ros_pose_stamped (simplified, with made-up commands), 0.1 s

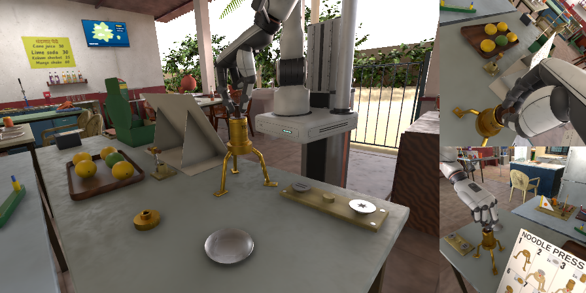R 472 217 1032, 0 -1 -100, 42 -91 1, 8, tips 21 51 177, 34 79 178, 9 82 178, -14 61 79, -31 60 72. Base. Camera 798 739 1115, -43 -85 -30, -88 47 -9
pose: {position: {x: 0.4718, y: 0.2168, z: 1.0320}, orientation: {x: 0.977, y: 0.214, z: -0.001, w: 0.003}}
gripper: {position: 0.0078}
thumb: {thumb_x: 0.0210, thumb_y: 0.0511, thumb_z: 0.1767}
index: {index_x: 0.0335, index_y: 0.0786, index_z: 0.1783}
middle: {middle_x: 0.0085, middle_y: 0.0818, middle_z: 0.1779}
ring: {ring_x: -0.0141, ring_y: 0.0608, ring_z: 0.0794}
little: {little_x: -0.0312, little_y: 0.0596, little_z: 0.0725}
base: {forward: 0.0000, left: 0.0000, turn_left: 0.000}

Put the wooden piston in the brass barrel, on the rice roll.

pose: {position: {x: 0.4717, y: 0.2168, z: 1.0243}, orientation: {x: 0.977, y: 0.215, z: -0.001, w: 0.003}}
gripper: {position: 0.0000}
thumb: {thumb_x: 0.0213, thumb_y: 0.0596, thumb_z: 0.1744}
index: {index_x: 0.0326, index_y: 0.0746, index_z: 0.1770}
middle: {middle_x: 0.0083, middle_y: 0.0769, middle_z: 0.1759}
ring: {ring_x: -0.0147, ring_y: 0.0607, ring_z: 0.0793}
little: {little_x: -0.0306, little_y: 0.0596, little_z: 0.0726}
base: {forward: -0.0001, left: -0.0001, turn_left: 0.000}
